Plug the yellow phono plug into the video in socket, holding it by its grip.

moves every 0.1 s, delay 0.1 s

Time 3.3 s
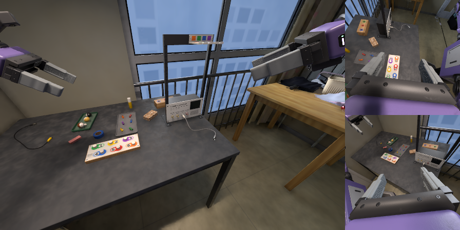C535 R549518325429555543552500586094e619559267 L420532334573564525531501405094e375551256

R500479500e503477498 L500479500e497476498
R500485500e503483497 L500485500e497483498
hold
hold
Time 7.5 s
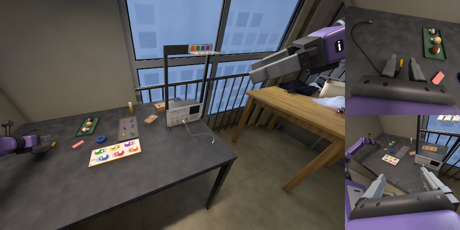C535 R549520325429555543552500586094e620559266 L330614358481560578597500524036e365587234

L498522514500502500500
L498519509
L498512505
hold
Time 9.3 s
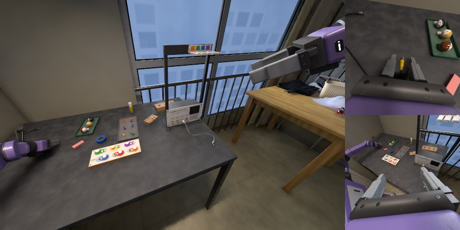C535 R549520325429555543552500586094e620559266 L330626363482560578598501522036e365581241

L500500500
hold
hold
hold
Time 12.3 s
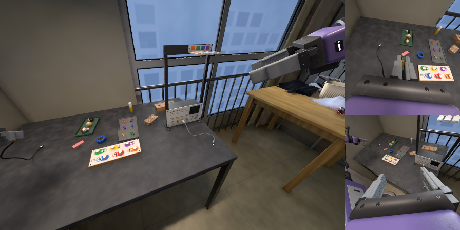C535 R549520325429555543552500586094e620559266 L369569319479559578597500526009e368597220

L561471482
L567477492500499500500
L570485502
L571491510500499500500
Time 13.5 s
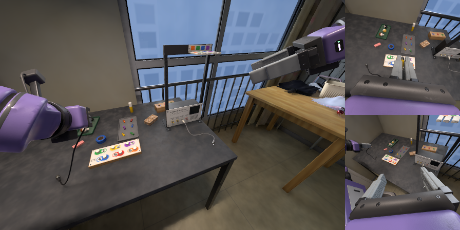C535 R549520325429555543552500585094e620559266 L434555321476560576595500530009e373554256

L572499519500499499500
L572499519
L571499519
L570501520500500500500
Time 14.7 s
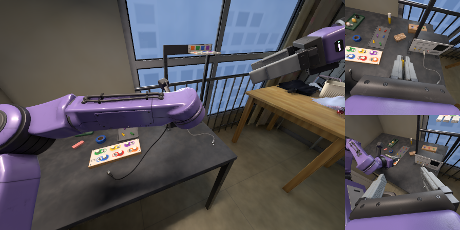C535 R549520325429555543552500585094e620559266 L491570348473560575594500534009e423541292

L497561542
L496560541501499499500
L496557538
L496551533
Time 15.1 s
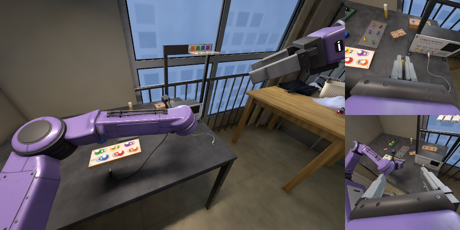C535 R549520325429555543552500586094e620559266 L490589362472560575594500535009e425554299

L497542527500500500500
L498532521
L499520513
hold
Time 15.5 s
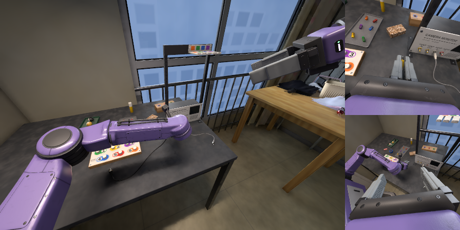C535 R549520325429555543552500586094e620559266 L489604372471560575593499536009e426564302

hold
hold
hold
hold
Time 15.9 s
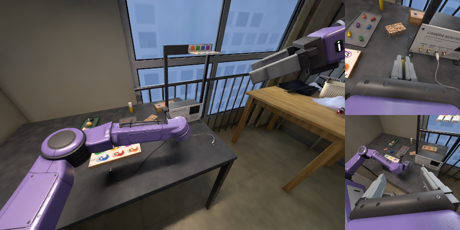C535 R549520325429555543552500586094e620559266 L489607374472560575593499536009e426566303

hold
hold
hold
hold
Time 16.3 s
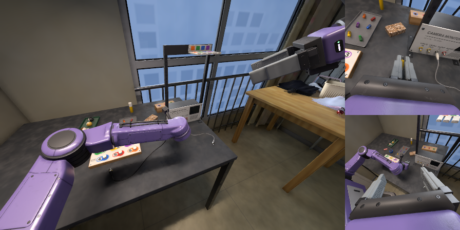C535 R549520325429555543552500586094e620559266 L489607374472560575593499536009e426566303

hold
hold
hold
hold
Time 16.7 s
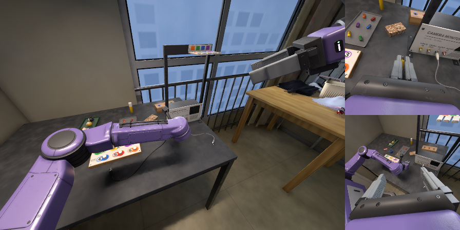C535 R549520325429555543552500586094e620559266 L489607374472560575593499536009e426566303

hold
hold
hold
hold
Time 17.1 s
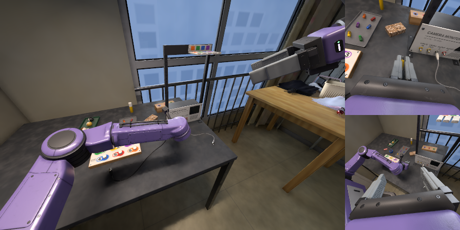C535 R549520325429555543552500586094e620559266 L489607374472560575593499536009e426566303

hold
hold
hold
hold
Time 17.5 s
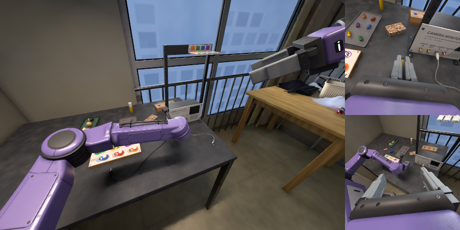C535 R549520325429555543552500586094e620559266 L489607374472560575593499536009e426566303

hold
hold
hold
hold
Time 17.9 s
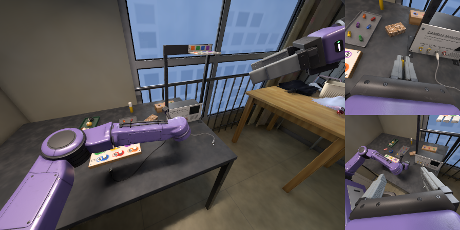C535 R549520325429555543552500586094e620559266 L489607374472560575593499536009e426566303

hold
L505503504
L511506509
L519511515
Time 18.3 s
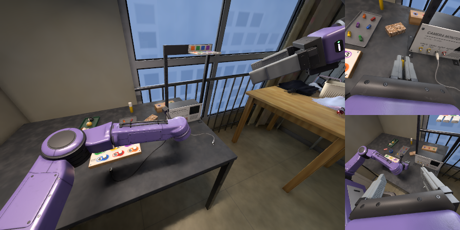C535 R549520325429555543552500586094e620559266 L489607374472560575593499536009e427566303

L524514519500500501500
L527516522
L527516523
L523514523500500500500
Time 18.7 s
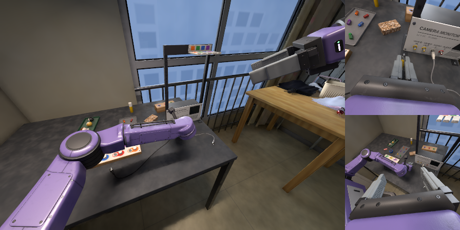C535 R549520325429555543552500585094e620559266 L496611380471560574593501536009e436569304

L517511522
L508507518
L501504514
L498502509
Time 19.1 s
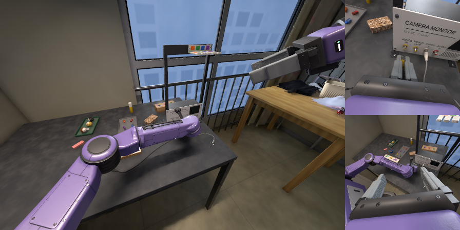C535 R549520325429555543552500585094e620559266 L502615387470560574593501537009e447574304

hold
hold
hold
hold
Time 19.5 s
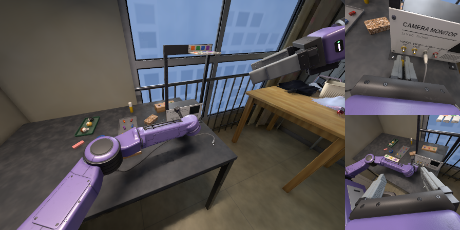C535 R549520325429555543552500586094e620559266 L502616389471560574593501536009e447575304

L499499502
L498498504501500499500
L497498506
L497499507
L497500507
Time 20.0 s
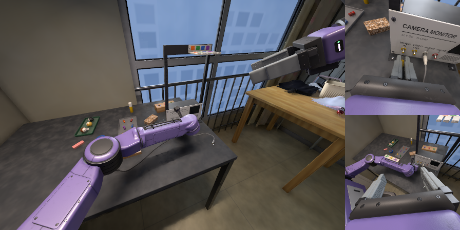C535 R549520325429555543552500586094e620559266 L502615390471560575593500536009e447575304

L497500507
L498500507
L497500507
L498500505
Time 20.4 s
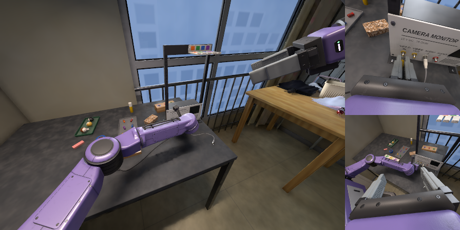C535 R549520325429555543552500586094e620559266 L501615393471560575593500537009e448576304

hold
hold
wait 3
L499499502
hold
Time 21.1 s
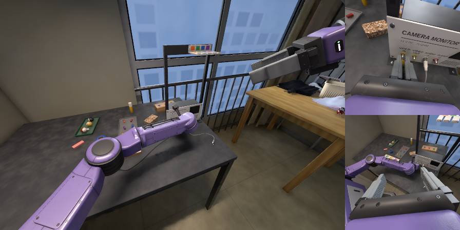C535 R549520325429555543552500586094e620559266 L500615394471560575593500536009e448576304

hold
hold
L498499505
L496499508
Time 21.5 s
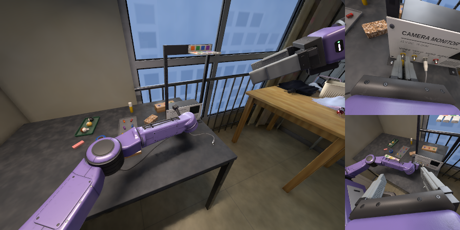C535 R549520325429555543552500586094e620559266 L500615394471560574593500536009e448576304

L495499511
L495500513
L494500514
L494500514
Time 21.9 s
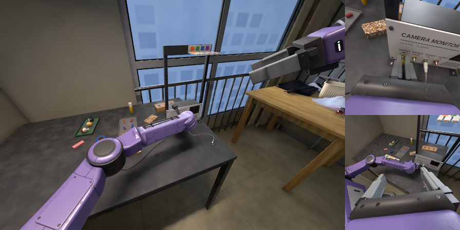C534 R549520325429555543552500586094e620559267 L500615396471562573593500537009e449577305

hold
hold
L498500506
L499500502
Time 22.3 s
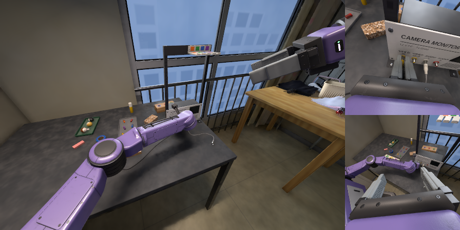C534 R549520325429555543552500586094e620559267 L499615397471562573593500537009e450577305

L500500499
L501499497
hold
hold
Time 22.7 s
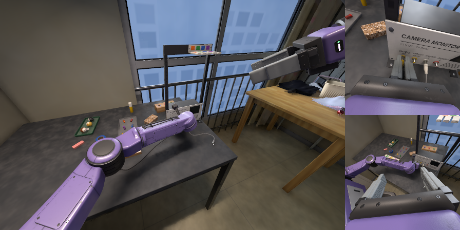C535 R549520325429555543552500586094e620559266 L500615396471560575593499536009e449577304

hold
L500499498500500500517
L500499499
hold
L500499500
